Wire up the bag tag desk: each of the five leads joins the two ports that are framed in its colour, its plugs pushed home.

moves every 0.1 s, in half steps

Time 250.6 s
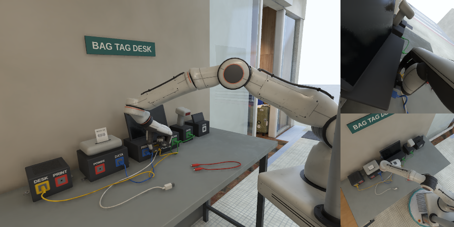C511 R482595476493599510581500558000t521557653i526581656m509564589r486561579l469559572e554500410

R504500498
R505502494
Rt506518490i504480489m500499504r500499502l501499502
R504502496t503503497i501494496m500497510r500499506l501498503
R506502497t502493501i499503500m500501511r500495510l501497510
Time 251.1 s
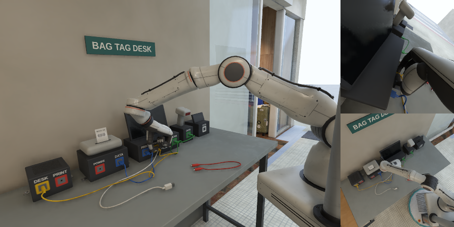C511 R482595475493599510581500559000t523555653i526580656m509562595r486560583l469558575e554499410

R507502496t501492501i499505500m500500512r500497511
R504498496t501492502i499506502
R503496497t500495501r500500503l500500503
R506492497t500498500r500500502
R507486496i500501500l501499502
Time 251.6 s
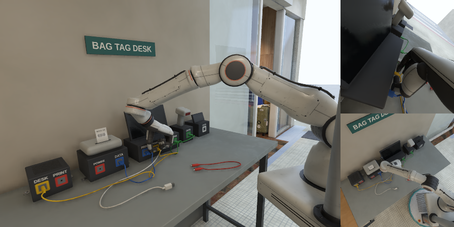C511 R483594474493599509581500559006t524547655i525586657m509562605r486557593l469556584e555498409

R512470490500498500500t500501500
R522456482500492500500t500504500i500497500
R537458475500480500500t500505500i500495500
R551470469500468500500i501494500
R562478463500462500500t500500499i500498499
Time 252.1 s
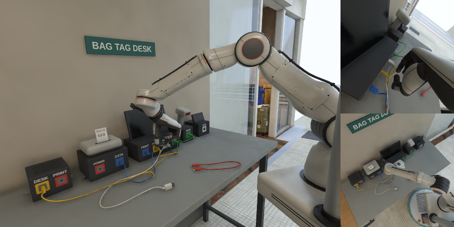C511 R492585468491599508568501573000t524551654i526582657m509562605r486557594l470555585e566483404

R570482461500456500500t501506497i502493496m500500498r500501497l500501497
R572486461500454500500t500501501i500499500m499500501r500501500l500500499
R577488459500452500500t501502499i501495498m500500499r500501499l500500499
R579488456500448500500t499498502i499502502m500500502r500500502l500500502
R585488453500446500500r500500501l500500501
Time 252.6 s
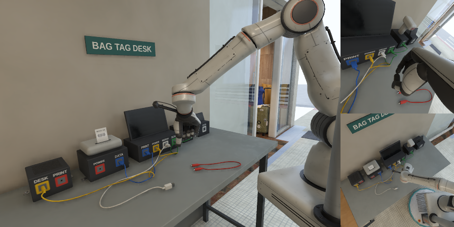C511 R511581456486599503527501596000t525553654i526579656m509562605r486557594l470556584e594462394

R588488453500446500500
R578498458499450499500
R564510464499458499500
R539520476500474500500
R517520491500490500500
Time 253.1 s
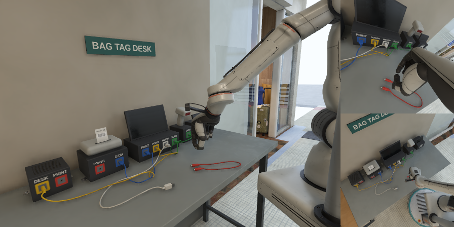C511 R527582447486599498491500600000t524553655i526580657m509562606r486557594l469555585e620456385

R503514500499498499500
R499506501
hold
hold
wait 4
R500502500
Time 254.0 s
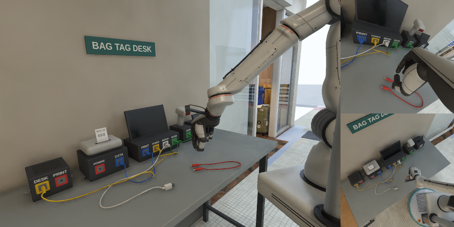C511 R527584446486599498490501600000t524553655i526580657m509562606r486557594l469555585e619456386

hold
hold
R500504500
R500526500497500500500t500495500i499506500
R500550500492500500500
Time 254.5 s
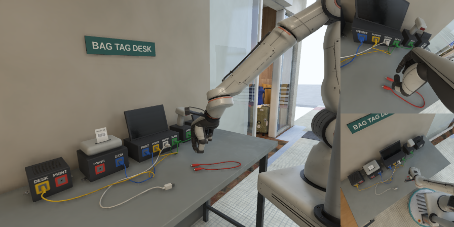C511 R527588446487599496490503599001t524550655i525583657m509562606r486557594l469555585e617456386

R500568500483500498500
R500574503477502495500
R500560503483500498500
R501542501492500500500
R503524500
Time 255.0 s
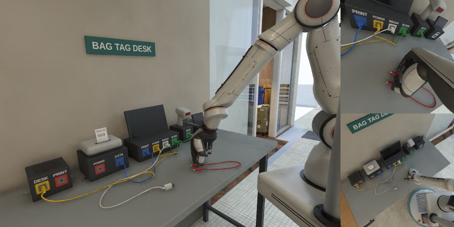C511 R527603446489598482491517598005t524548655i525586657m509562606r486557594l469555585e605459394

R500514500
hold
R501504499
hold
hold
Rt500507500i500496501
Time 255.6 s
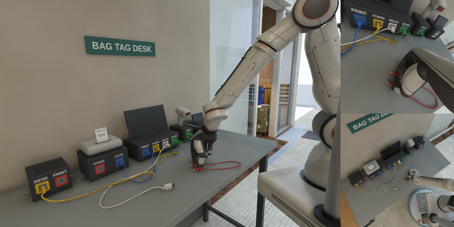C511 R527604446488598483491516598005t524548655i525585656m509562606r486557594l469555585e604459394

hold
Rt500506500i500496501
Rt501499500i501495500
Ri500499500
Rt501502498i501497498m500500498r500500498l501500499
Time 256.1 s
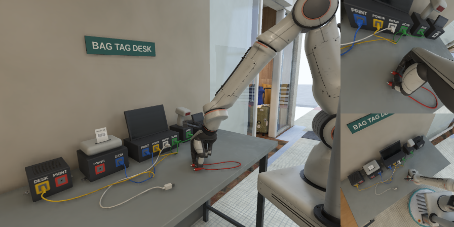C511 R527604446488598483491516598000t525552655i526580657m509562606r486557594l469555585e603459394

Rt500505498m500500497r500500497l501500498
Rm500500497
Rm500500498r500500498l500501498
Rm500500498
hold
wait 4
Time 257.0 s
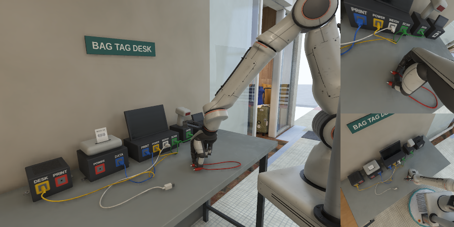C511 R527604446488598483491516598000t525554654i526580656m509562601r486557591l470556582e603459394

R500502508504500501500
R498502514510500501500
R499504516513500501500
R498504514516500504500t500502499i500498500
R499504513516500504500t500501500i500499500
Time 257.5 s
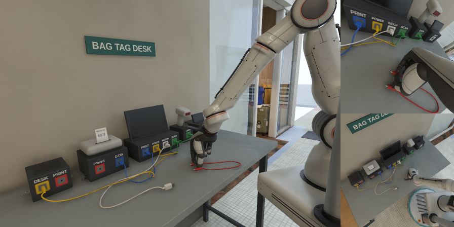C511 R526604449487599491491508599000t524554654i526580656m509562601r486557591l470556582e602459394

R499504507514500505500t500499500i500501500
R499506501509500503500i500502500
Rt500498501i500503500
Rt500498501
hold
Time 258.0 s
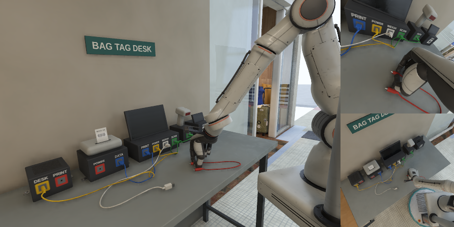C511 R526605450486599497490501600000t524552654i526583656m509562601r486557591l470556582e601460394

Rt500499501i499496501m499500504r500500503l500499503
R501504499
Ri500496501
Rt502510496i502493496m500500499r500500499l501500499
R501506499t503521489i504483489m500500496r500500496l501501496
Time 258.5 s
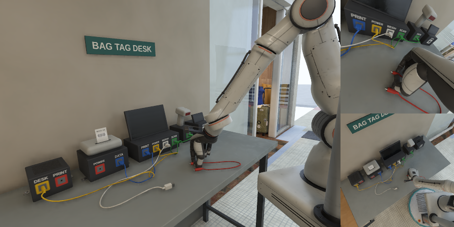C511 R526605451486599498491501600000t524552654i526580656m509562604r486557593l470555584e601460394

Rt504528484i505476483m500500495
Rm500500495r500500496l501501496
Ri500477486m500500496r500500496l501501497
Rm500500496r500500496l501501497
Rm500500496r500501496l500501497
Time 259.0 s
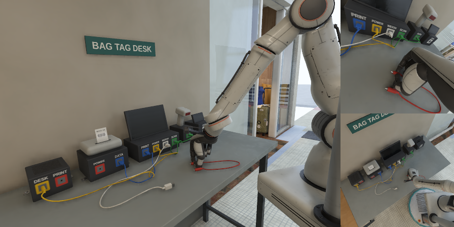C511 R526605450486599498490501600000t523555653i527579655m509562597r486557587l470557578e601460394

Rm500500496r500501496l500501497
Rm500500496r499501496l500501497
Rt506526485m500501496r499501496l500501497
hold
Rm500502498r500502498l500501498
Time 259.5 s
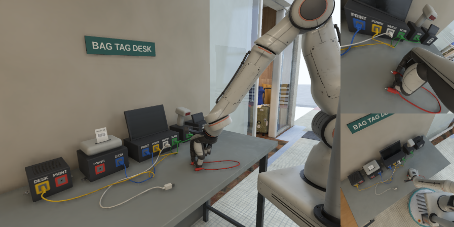C511 R526605450486599498490501600000t523555653i526579655m509563590r486559581l469559573e601460394

hold
hold
R500498500r499502499
R500490500
R500474500
R501456501501506501500
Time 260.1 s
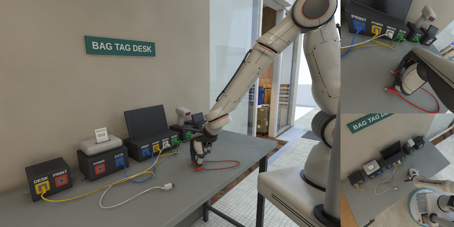C511 R526602450486599498491501600000t523556653i526580656m509564589r485561579l469560572e603459393

R497444509501526501500
R493442516500548500500
R489450520499560501500
R488460522499566501500
R488466522500568500500
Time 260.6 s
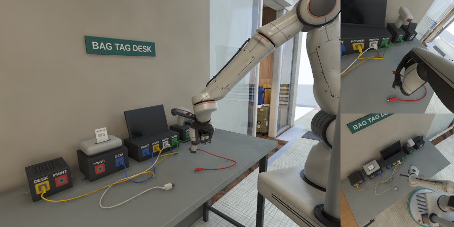C511 R524588455484599505533501594000t523556653i526580656m509564589r485561579l469560572e602459392

R488466522500568500500
R489468520500566500500
R489470520500562500500
R492478514500544500500
R495486511500528500500
